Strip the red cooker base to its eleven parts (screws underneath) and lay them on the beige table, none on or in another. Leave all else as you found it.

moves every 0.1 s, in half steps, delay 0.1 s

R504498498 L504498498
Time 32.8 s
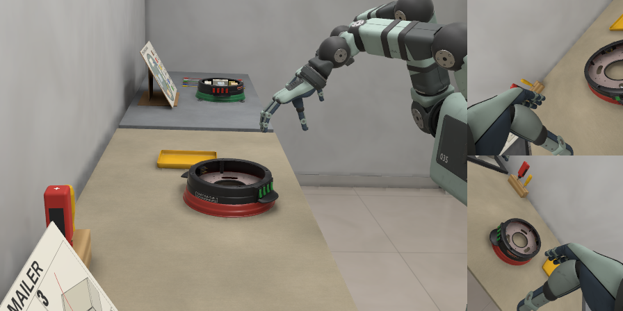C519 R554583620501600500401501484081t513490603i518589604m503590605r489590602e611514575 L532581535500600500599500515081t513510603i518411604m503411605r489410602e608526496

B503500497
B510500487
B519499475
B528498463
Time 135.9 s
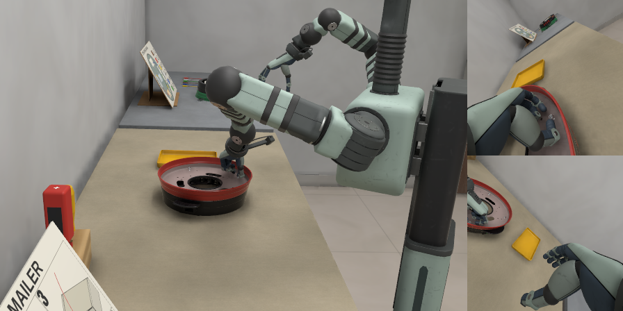C519 R535584659500600500401500515070t512498604i517581606m503581605r489581602e619550673 L506640602517598511552500415010t514476590i515445591m505464562r491466556e498556517

L501510497
L501508497
Lt500500501
Li500500501
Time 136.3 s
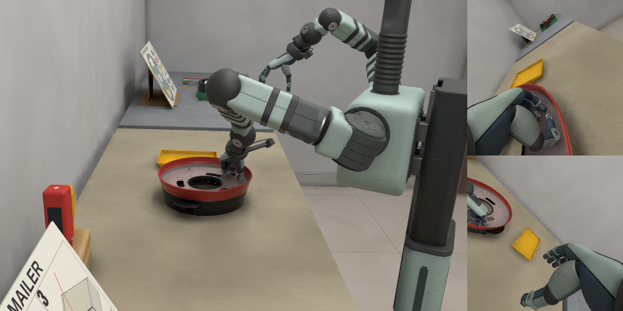C519 R536584659500600500401500515070t512498604i517581606m503581605r489581602e619550673 L506642602517598511552501415009t515476590i515445591m505464562r491466556e498557518

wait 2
L502502495t500500502
L506498493t499500502
L506494493
L506492493
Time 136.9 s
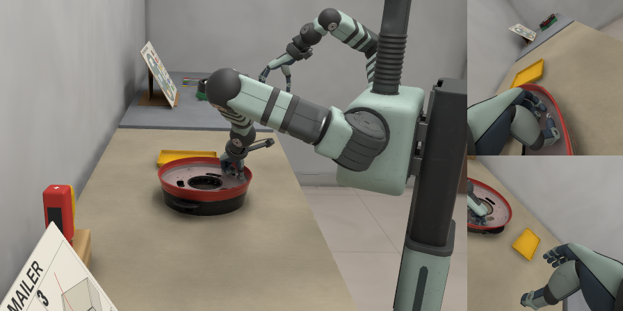C519 R535584659500600500401500515070t512498604i517581606m503581605r489581602e619550673 L506641602517598511552500415008t515475590i515445592m505464562r491466556e498556517

L505492496
Lt500500499
hold
hold
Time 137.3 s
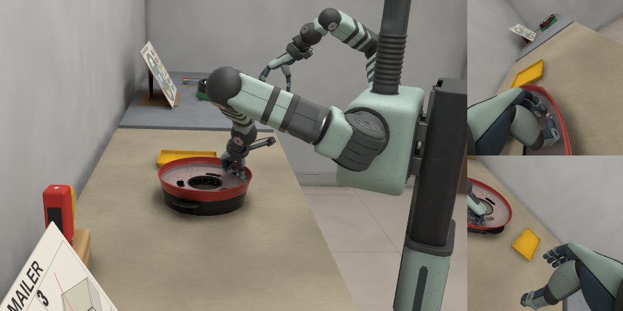C519 R535584659500600500401500515070t512498604i517581606m503581605r489581602e619550673 L507640601517598511552500415009t514476591i515445592m505464562r491466556e498556517

L502498499
hold
L502498499
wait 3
Lt500497500i500504500
Lt501496500i501505500
Li501505500
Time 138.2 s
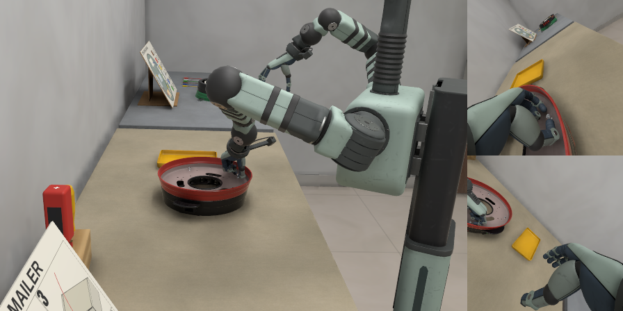C519 R535584659500600500401500515070t512498604i517581606m503581605r489581602e619550673 L507640602517598511552500415007t514475591i515447592m505464562r491466556e499555517

Li501506500
Lt500498500i500505500
Li501505500
Lt499497500i500503499
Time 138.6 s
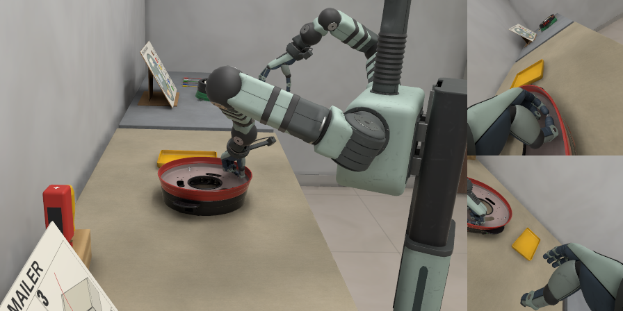C519 R535584659500600500401500515070t512498604i517581606m503581605r489581602e619550673 L507640602517598511552500415001t515471591i515453592m505464562r491466556e499555517

Lt500501500i500501499
Lt500498499i500503498m500500499r500500498
Lm500500497
Li501504498r500500497
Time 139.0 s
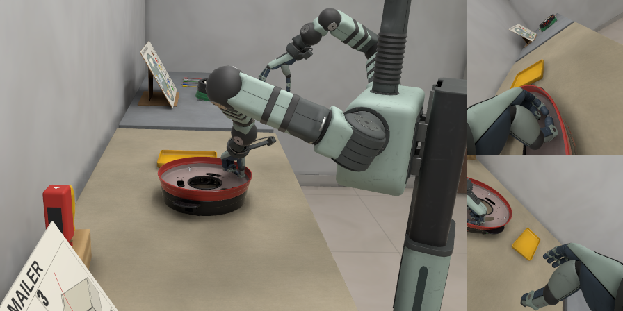C519 R535584659500600500401500515070t512498604i517581606m503581605r489581602e619550673 L507640602517598511552500415000t514471591i515454592m505464562r491466555e499555517

Lm500500497
Lm500500497r500500498
Lr500500498
hold
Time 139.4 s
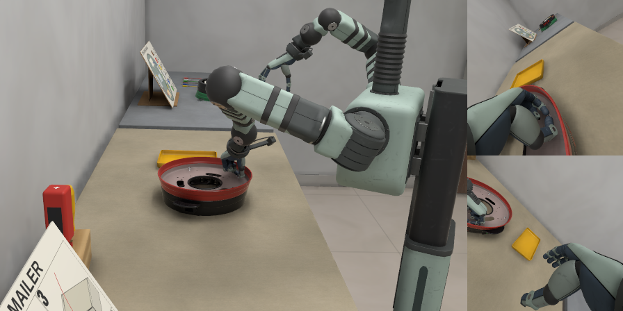C519 R535584659500600500401500515070t512498604i517581606m503581605r489581602e619550673 L507640602517598511552500415000t515471590i516454592m506463558r491466552e499555517

L503498496
L503492496r500499499
L501484497
L501478497
L501474497
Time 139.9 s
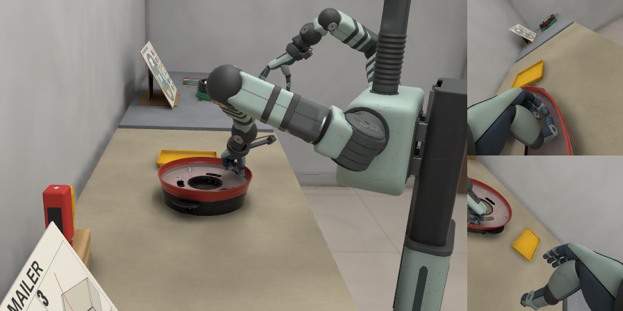C519 R535584659500600500401500515070t512498604i517581606m503581605r489581602e619550673 L507639602517598511552500415000t514471591i516454592m506463557r491465551e499554517

L502470499
L501476497i500502499
L501488497
hold
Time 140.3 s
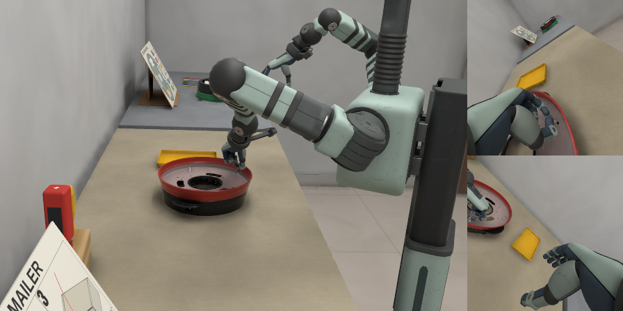C519 R536584659500600500401500515070t512498604i517581606m503581605r489581602e619550673 L507633602517598511552500415000t514471591i516455592m506463557r491465551e500551516

hold
L506474504499502503500
L512452512496504506500
L527460529491510518500
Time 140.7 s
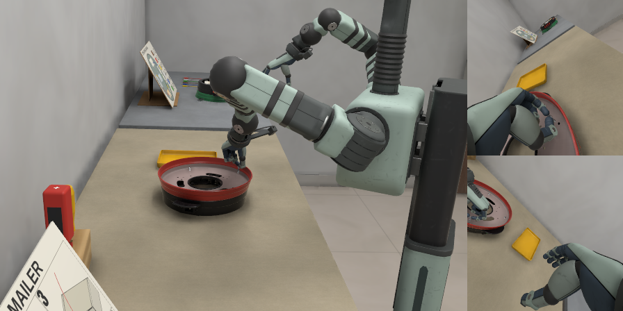C519 R535584659500600500401500515070t512498604i517581606m503581605r489581602e619550673 L508631602517598511552500414000t514471591i516455592m506463557r491465551e501549516

L541480545488514526500
L545496552485516529500e544478597
L544512550485516529500
L535542541489512523500
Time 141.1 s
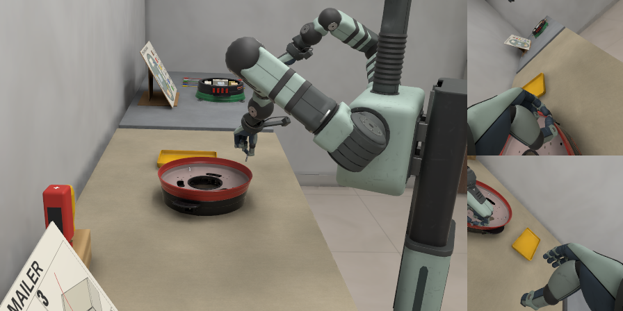C519 R536584659500600500401500515070t512498604i517581606m503581605r489581602e619550673 L515626611501600501543501410000t514471591i516455592m506463557r491465551e509541531

L524570528493508517500
L512582512
L505578502499502503500
L504560498
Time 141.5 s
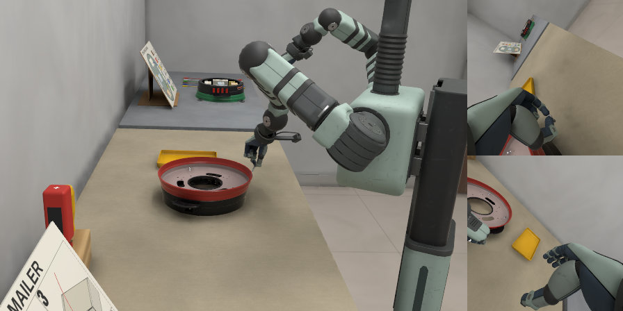C519 R536584659500600500401500515070t512498604i517581606m503581605r489581602e619550673 L520639618487599495537500407000t514471591i516455592m506463557r491465551e515547548

L505540497
L512526501
L514518502
L511520499e498522510
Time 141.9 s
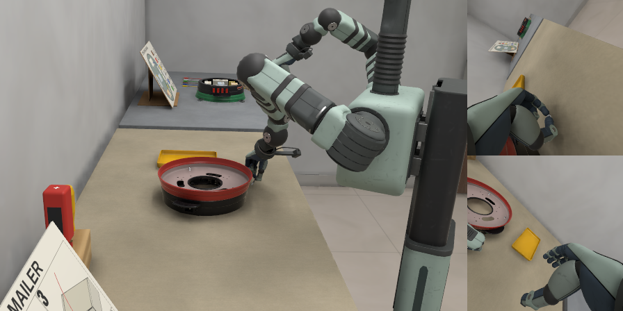C519 R536584659500600500401500515070t512498604i517581606m503581605r489581602e619550673 L521649619487599495536500407000t515471590i516454591m506463557r491465551e515553552

L507516501
L504508500502500499500i500503499
hold
Lt501498500
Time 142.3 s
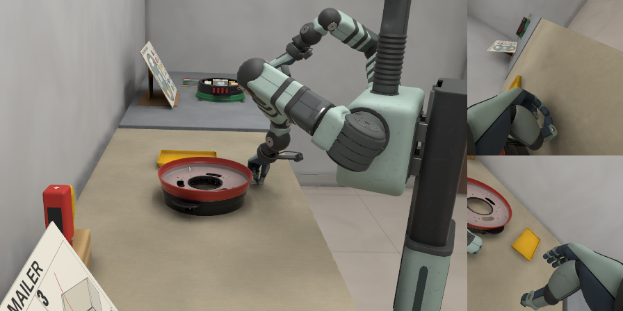C519 R535584659500600500401500515070t512498604i517581606m503581605r489581602e619550673 L523652619487599495537500407000t514470590i516455591m506463557r491465551e515556554

hold
Lt501499500i500502499
Li500501500
Lt500501500i500499500
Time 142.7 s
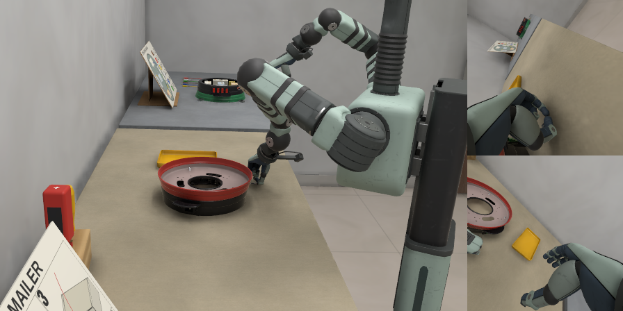C519 R536584659500600500401500515070t512498604i517581606m503581605r489581602e619550673 L523652619487599495537500407000t514470589i516455591m506463557r491465551e515556554

hold
Lt500502500i500499500
Li500499500
Lt500504501i499496500m500500501
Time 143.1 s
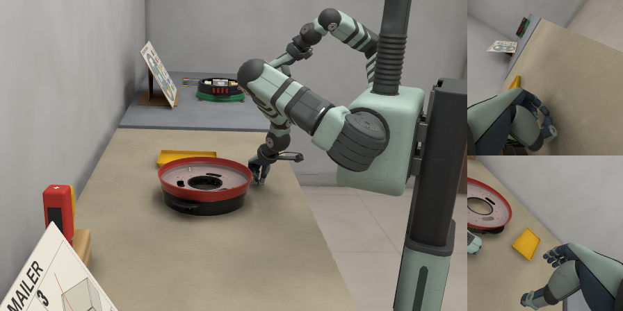C519 R535584659500600500401500515070t512498604i517581606m503581605r489581602e619550673 L523653619487599495537500407000t514471589i516454591m506463557r491465551e515556554

Lt500506501i499492500m500500502r500501502
Lt501504501i499492500r500501503
Lm500500502r500501504
Lt501500500m500500504
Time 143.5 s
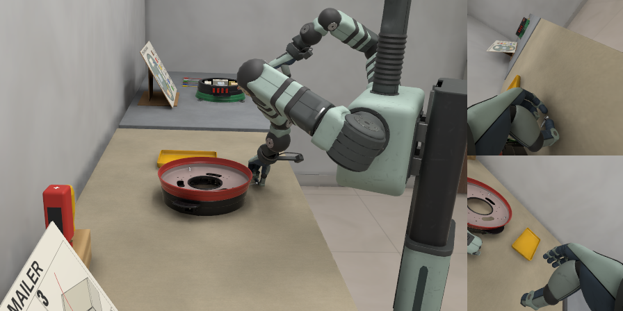C519 R535584659500600500401500515070t512498604i517581606m503581605r489581602e619550673 L523653619487599495537500407008t514476590i515448591m506464558r491466552e515556554

Lr500500502
L501494497
L501472497
L501448497
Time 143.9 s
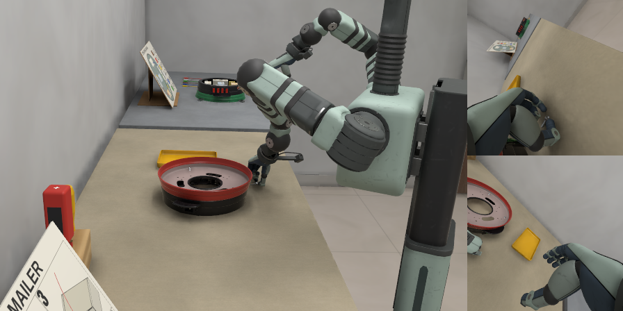C519 R535584659500600500401500515070t512498604i517581606m503581605r489581602e619550673 L523652619487599495537500407009t515476590i515445591m506464562r491466555e515554553

L503424496
L500408496
L491412495502492499500
L481428493504482498500
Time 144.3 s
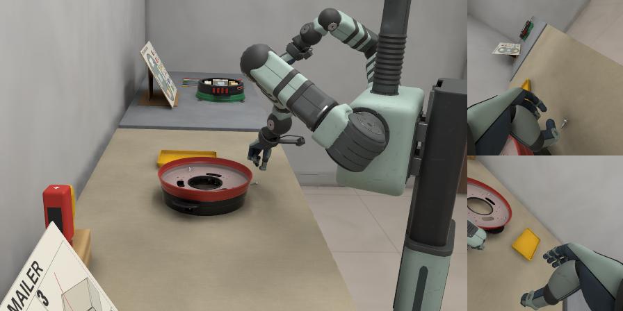C519 R536584659500600500401500515070t512498604i517581606m503581605r489581602e619550673 L522634619487599495537501407009t515476590i515445591m506464562r491466555e518542547

L470454492505474497500
L462478494507468497500
L459492493507466497500e491508500
L460498490507466497500
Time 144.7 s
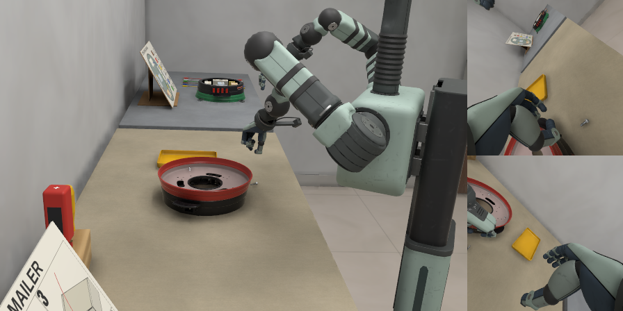C519 R536584659500600500401500515070t512498604i517581606m503581605r489581602e619550673 L517626618490599497553503415009t515476590i515445591m506464562r491466555e518539545

L460500490510466498500
L461500492510466498500
L461498492507466497500
L460498490507466497500
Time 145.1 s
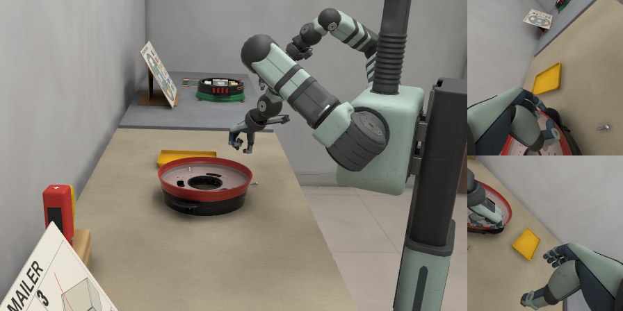C519 R535584659500600500401500515070t512498604i517581606m503581605r489581602e619550673 L507626617493600501573506432009t515476590i515445591m506464562r491466555e517541545

L460500490509466496500
L460500490509466496500
L460498490508466498500
L463498491508466498500
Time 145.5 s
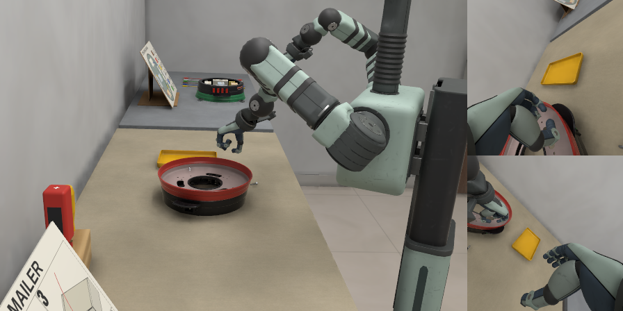C519 R535584659500600500401500515070t512498604i517581606m503581605r489581602e619550673 L498626616496600506589506454009t515476590i515445591m506464562r491466555e516543546

L463498491507466497500
L461498492507466497500
L460498490509466496500
L462500489509466496500
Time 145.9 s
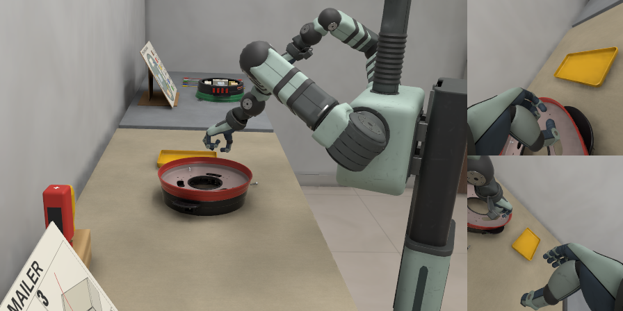C519 R535584659500600500401500515070t512498604i517581606m503581605r489581602e619550673 L489626614496599510598506479009t515476590i515445591m506464562r491466555e516545548

L460498490508466498500
L461498492508466498500
L463502491507466497500
L463508491509466496500
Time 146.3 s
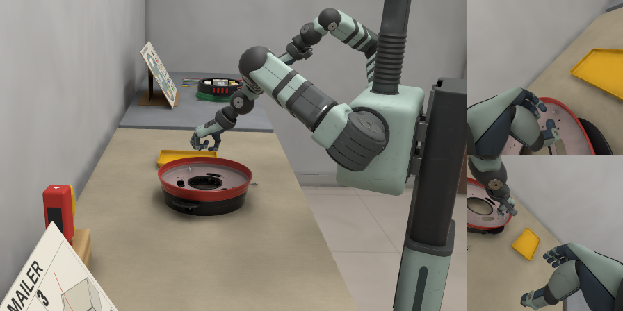C519 R535584659500600500401500515070t512498604i517581606m503581605r489581602e619550673 L480626613495599516600504506009t515476590i515445591m506464562r491466555e516549551

L467524491507470497500
L474542492505478497500
L487542495504488500500
L496532497
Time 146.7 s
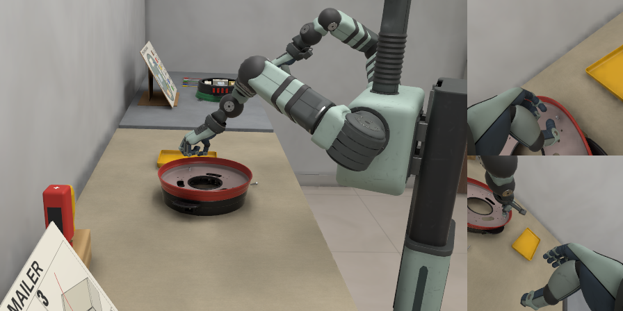C519 R535584659500600500401500515070t512498604i517581606m503581605r489581602e619550673 L473631612494598519596500528009t515476590i515445591m506464562r491466555e515556555

L501516497
L503502496500500500500
L503498496
hold
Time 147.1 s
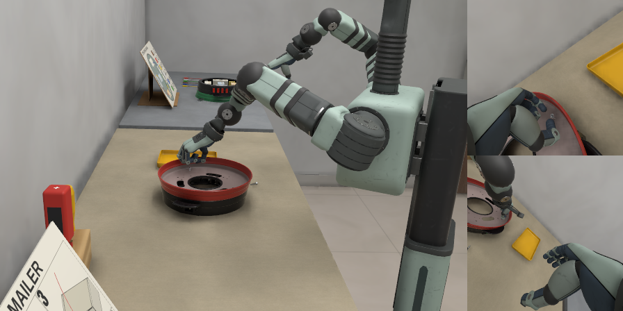C519 R536584659500600500401500515070t512498604i517581606m503581605r489581602e619550673 L472636612494598520595500530009t515476590i515445591m506464562r491466555e515558555

hold
L495508498
L489516496
L492518497
L496516497
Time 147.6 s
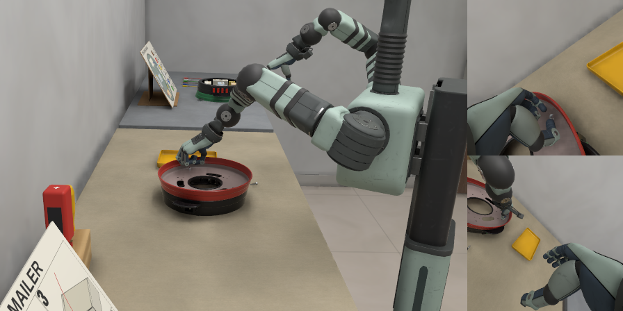C519 R536584659500600500401500515070t512498604i517581606m503581605r489581602e619550673 L471638612494598520596500530009t515476590i515445591m506464562r491466555e515560556

L501508497
hold
hold
L504500500
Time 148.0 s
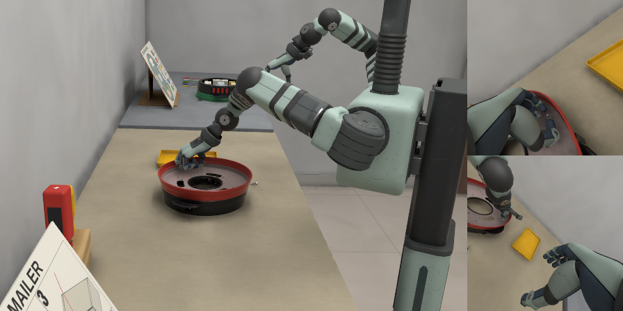C519 R535584659500600500401500515070t512498604i517581606m503581605r489581602e619550673 L470640612494598520596500530009t515476590i515445591m506464562r491466555e515561556

L505500502
hold
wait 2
Lt500497500i500503500
Lt500495500i501505500
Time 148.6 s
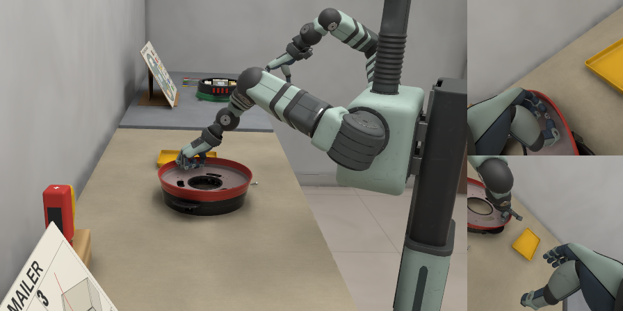C519 R535584659500600500401500515070t512498604i517581606m503581605r489581602e619550673 L471640613494598520595500530009t515476590i515445591m506464562r491466555e515562557

hold
Li501505500
Li500505500
Li500499500
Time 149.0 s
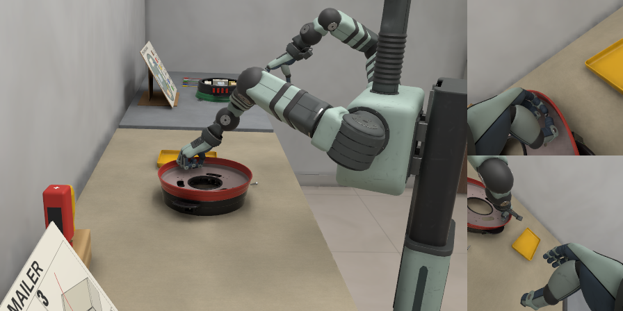C519 R535584659500600500401500515070t512498604i517581606m503581605r489581602e619550673 L471640613494598520595500530002t515471590i516450592m506464562r491466555e515562557

Lt500498501
Lt500497501i500498500
Lt500496500
Lt500496500
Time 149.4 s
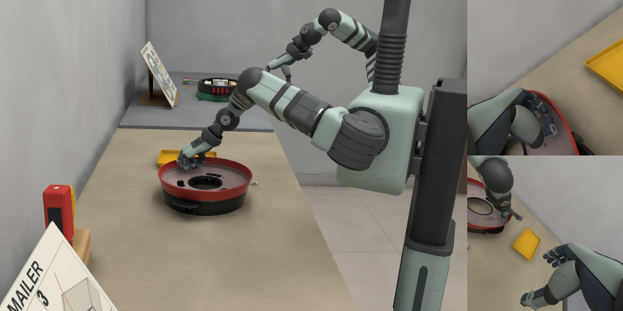C519 R536584659500600500401500515070t512498604i517581606m503581605r489581602e619550673 L471640613494598520595500530000t515469591i515449592m506464562r491466555e515562557

Lt500496500
Lt500501500
Lt500500498i500503498m500500499r500500499
Lm500500498r500500498
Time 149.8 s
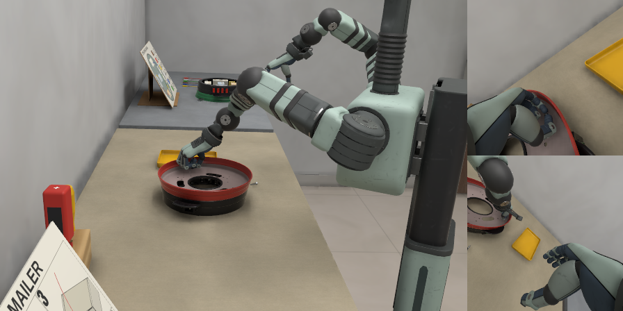C519 R536584659500600500401500515070t512498604i517581606m503581605r489581602e619550673 L471640613494598520596500530000t515467591i515449592m506464562r491466555e515562557

Lt500498499i500503499m500500497
Lr500500498
Lm500500497r500500498
hold
Lr500499498
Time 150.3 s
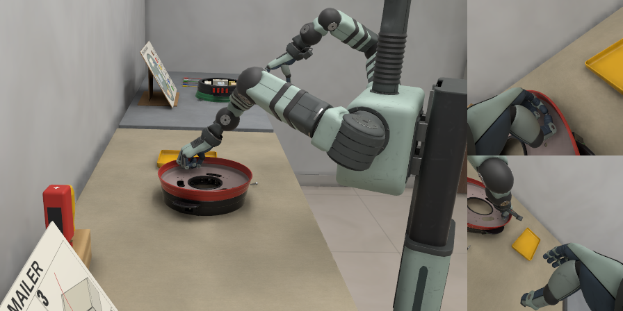C519 R535584659500600500401500515070t512498604i517581606m503581605r489581602e619550673 L471640613494598520595500530000t515467590i515450592m506463559r491466552e515562557

hold
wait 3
L501494497e499506503
L501488497e499504503
L501480497
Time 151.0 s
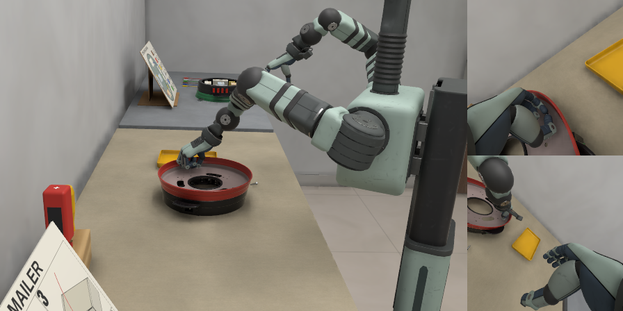C519 R535584659500600500401500515070t512498604i517581606m503581605r489581602e619550673 L471640613494598520595500530000t515467590i515450592m506463558r491465551e515562557

L501474497
L503472496t500499499i500502499
L501470497t500501501i500500501m500500505r500501505
L501480497t500497501i501504501
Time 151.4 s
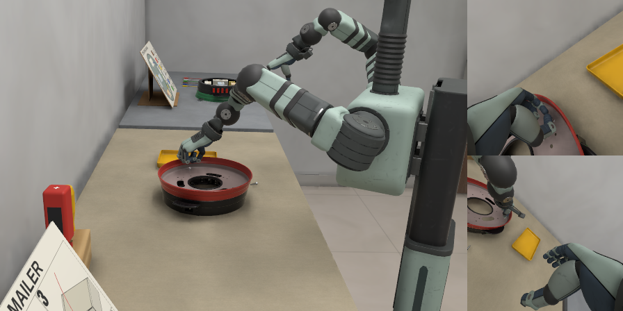C519 R536584659500600500401500515070t512498604i517581606m503581605r489581602e619550673 L471635613494598520595500530000t515466590i515452591m506464558r491465551e515559556

hold
Li501505500
Lt500499499i500502499
Lt500497498i500503498m500500498r500500498
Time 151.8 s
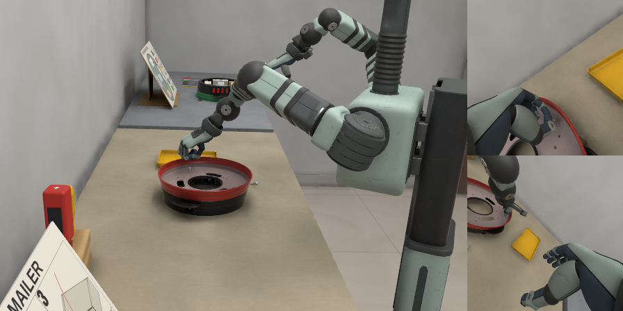C519 R535584659500600500401500515070t512498604i517581606m503581605r489581602e619550673 L471633613494598520595500530000t515465591i516455592m506464562r491466556e515558555

Li500503498m500500497
Lr500500497
L503500496
L506510495t500501499i500500499r500500499
L510520493t500507500i499494500m500500502r500500502
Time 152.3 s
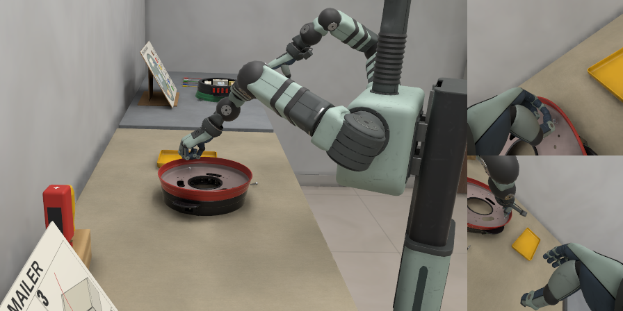C519 R535584659500600500401500515070t512498604i517581606m503581605r489581602e619550673 L471633613494598520595500530000t514464591i516455592m506464560r491466553e515558555

L508514494t500511501i499490500r500500503
Lt500510500
Lm499500501
hold
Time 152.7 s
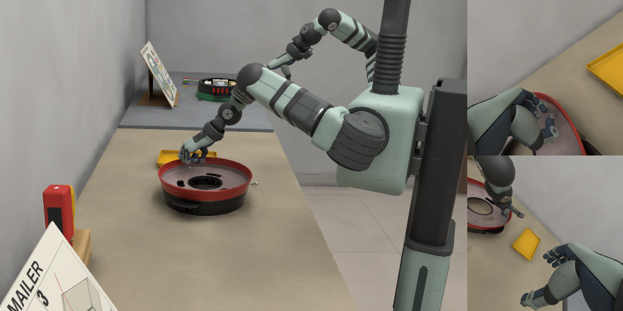C519 R535584659500600500401500515070t512498604i517581606m503581605r489581602e619550673 L472636612494598520595500530007t514474591i515446592m506464561r491466555e515559555

hold
hold
L495508498
L488518497
L492520497
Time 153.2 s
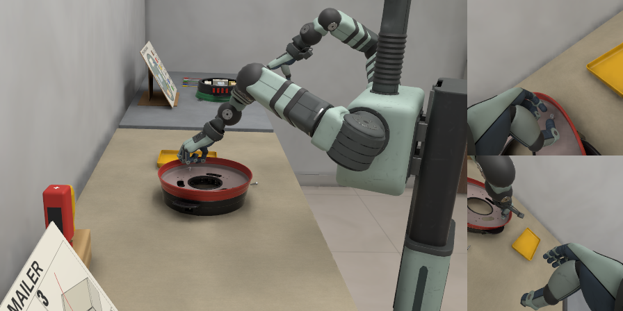C519 R536584659500600500401500515070t512498604i517581606m503581605r489581602e619550673 L472637612494598520595500530009t514476590i515445592m505464562r491466555e515560556

L498516496
L501510497
hold
hold
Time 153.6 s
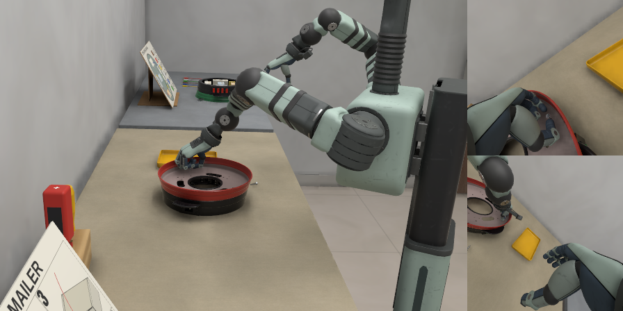C519 R535584659500600500401500515070t512498604i517581606m503581605r489581602e619550673 L470640612494598520595500530009t514476590i515445592m505464562r491466555e514562556

hold
Lt500497500i500504500
Lt500495500i500505500
Li500505500
Li500505500
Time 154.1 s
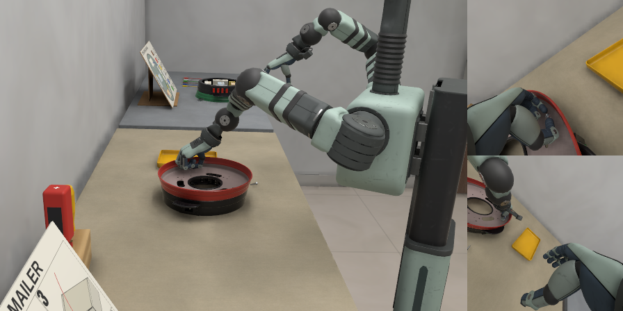C519 R535584659500600500401500515070t512498604i517581606m503581605r489581602e619550673 L470640612494598520595500530003t514472590i515449592m505464562r491466555e514562556

Li501505499
Li501506499
Lt500498500i500501499
Lt500497500
Lt500499499i500502499
Lt501497498i501505498m500500498r500500498
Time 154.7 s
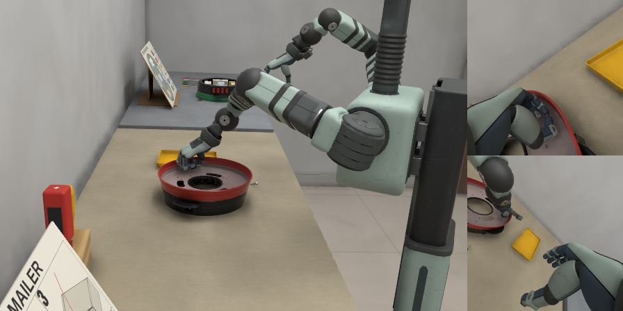C519 R535584659500600500401500515070t512498604i517581606m503581605r489581602e619550673 L470640612494598520595500530000t514470591i515452592m505464562r491466555e514562556

Li501506498m500500497
Lr500500497
Lm500500497
Lr500500498
Lt500496498i501506497m500500497r500500498
Lt500495498r500500498
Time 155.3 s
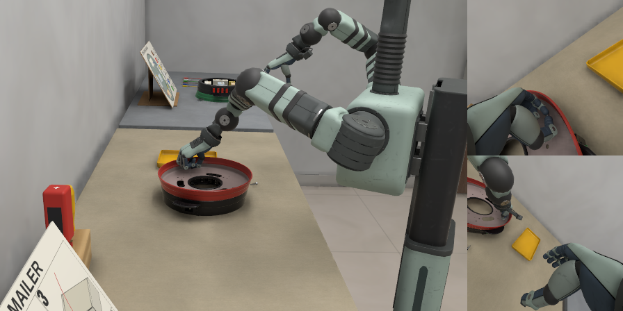C519 R535584659500600500401500515070t512498604i517581606m503581605r489581602e619550673 L470640612494598520595500530000t515470590i515453592m505464558r492466552e514562556

Li501507496m501500497r500500498
Lr500500498
Lm500500498r500499498
Lm500499498r500499498
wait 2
L503488496r500499499
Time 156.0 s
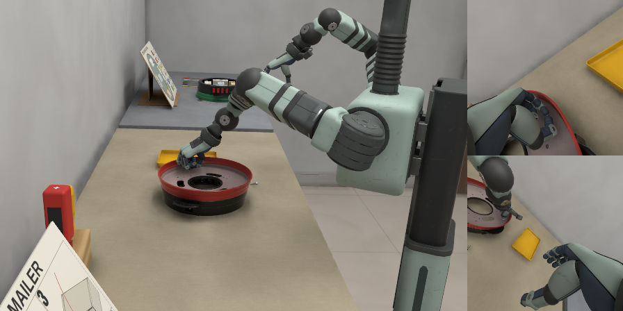C519 R535584659500600500401500515070t512498604i517581606m503581605r489581602e619550673 L470640612494598520595500530000t514470590i515453592m506463553r491465548e514562556

L503478496
L500480496
L501488497t501494497i502508495
hold
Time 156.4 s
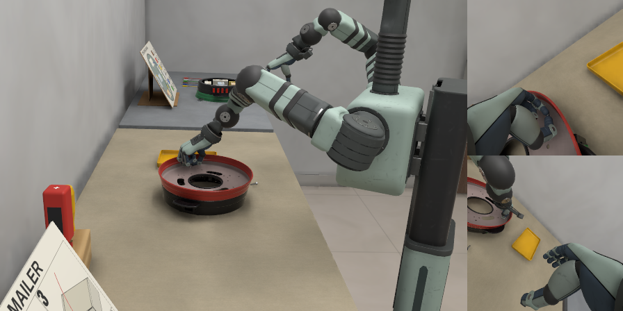C519 R535584659500600500401500515070t512498604i517581606m503581605r489581602e619550673 L471638612494598520596500530000t514470590i515453592m506463553r491464547e514560556

hold
hold
hold
L501494497t501495498i500506496
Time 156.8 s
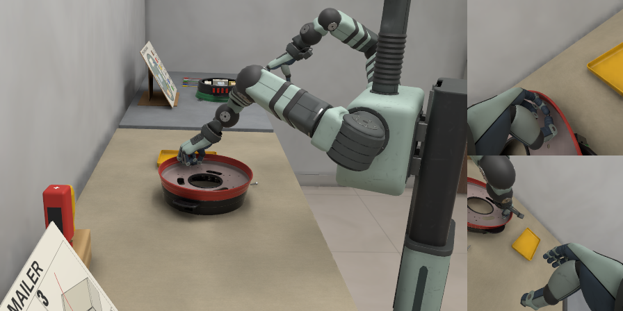C519 R535584659500600500401500515070t512498604i517581606m503581605r489581602e619550673 L470638612494598520595500530000t515470590i517454592m506463553r491464547e515560556

L501488497t500496499
L501482497i500505497
L501478497t501497499m500500501
L503478496r500500501
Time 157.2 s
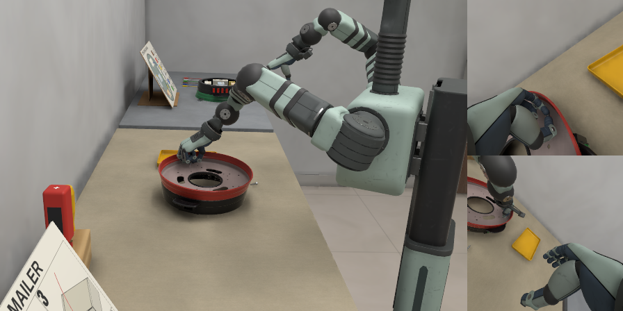C519 R535584659500600500401500515070t512498604i517581606m503581605r489581602e619550673 L470635612494598520595500530000t514470590i516453593m506463553r491464547e515559555

L503484496m500500502
Lr500501502
Li500504497
Lm500500501
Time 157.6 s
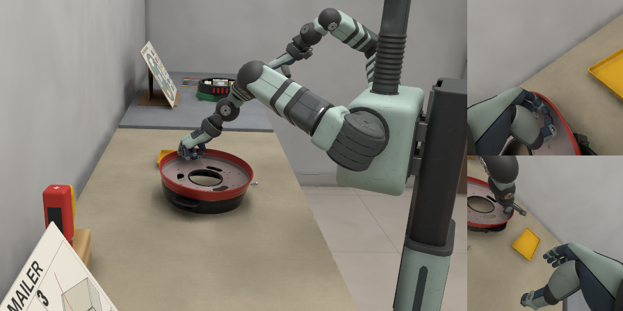C519 R535584659500600500401500515070t512498604i517581606m503581605r489581602e619550673 L471633612494598520596500530000t514470591i516454593m506463555r491465549e515558555

L501494497
L505474497500504500500i501503499m500500501r500500501
L512456501498510501500i500501500
L522462505495520503500i500501500
